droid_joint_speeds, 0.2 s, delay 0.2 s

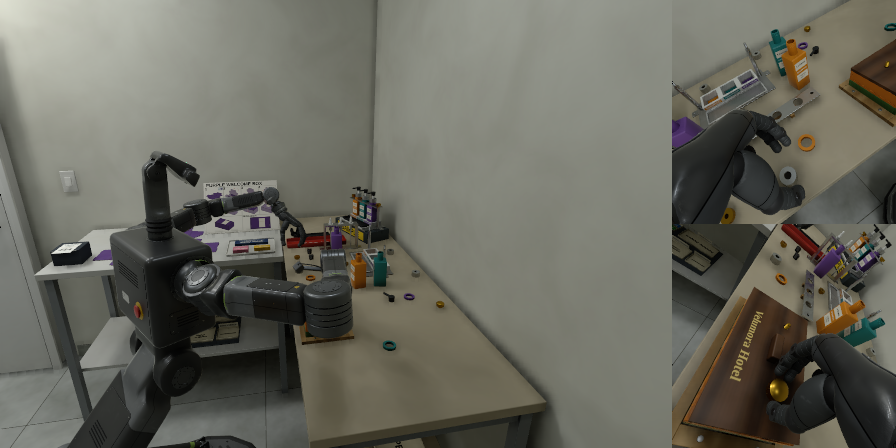R joints 122 75 -122 123 92 -47 3, 409 -252 93, 0 -1 -100, 72 69 -1, 31, tips 15 24 124, 24 70 125, 7 70 125, -10 40 66, -22 40 58. L joints 94 34 -82 63 114 -71 -14, 588 142 144, -29 -18 -94, -68 73 7, 50, tips 15 -14 125, 24 -79 125, 6 -79 125, -10 -40 66, -21 -39 60. Torso joints 268. Base. Camera -337 -991 719, 69 65 -32, 69 -73 0

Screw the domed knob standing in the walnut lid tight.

[-0.72, -0.41, 0.78, -0.75, 0.96, -1.04, -2.22, 0.68, 0.000, 0.000, 0.000, 0.000, 0.000, 0.000, 0.000, 0.000, 0.000, 0.000, 0.000, 0.000, 0.002, -0.005, 0.007, -0.01, 0.00, 0.01, 0.00, -0.01, 0.00, 0.00, 0.48, 0.000, 0.000, 0.000, 0.000, 0.000, 0.000, 0.000, 0.000, 0.000, 0.000, 0.000, 0.000, 0.000, 0.000, 0.000, 0.001, 0.000, 0.000, 0.00]
